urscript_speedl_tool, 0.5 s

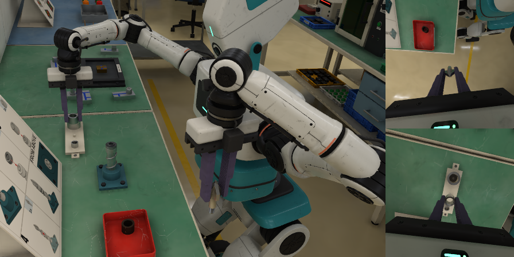R -329 662 1131, 0 100 0, 95 0 32, 30. L 89 508 619, 1 100 0, 89 -1 47, 29. Base. Camera 747, 5 51 86, 100 -9 0

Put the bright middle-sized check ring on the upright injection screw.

speedl(in_tool([-0.129, 0.046, -0.173, 0.00, 0.00, 0.00]), a=5) # right
rq_move(255) # right
speedl(in_tool([0.000, 0.000, 0.000, 0.00, 0.00, 0.00]), a=5) # left
rq_move(254) # left
set_base([0.000, 0.000, 0.000])
